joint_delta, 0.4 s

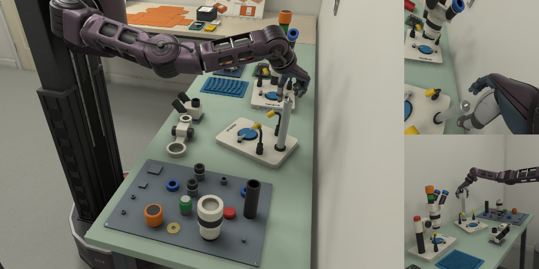R joints 77 14 -52 42 71 -69 -27, 684 -76 207, 0 0 -100, 71 71 0, 53, tips 12 7 105, 20 72 105, 5 74 106, -8 34 55, -18 33 50. Torso joints 693. Base. Camera 672 -918 651, -23 78 -59, 96 28 0

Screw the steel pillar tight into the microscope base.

R484497502489498515486482t500508500i500491500m500488500r500500500l500500500 B500500500
